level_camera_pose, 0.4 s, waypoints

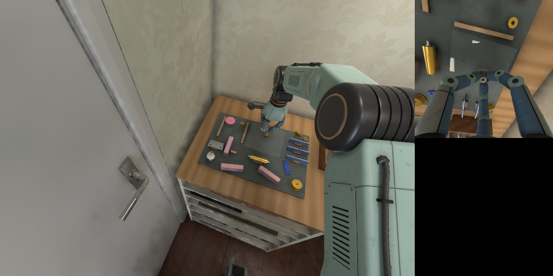R 250 627 493, -1 100 0, 62 0 78, 15, tips 0 -15 146, 13 8 147, -14 8 147. Base. Camera 698, 0 82 58, 100 0 0
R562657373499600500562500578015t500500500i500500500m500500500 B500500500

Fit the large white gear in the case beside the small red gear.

R598653368500600500548500588000t500508496i488493493m512493493
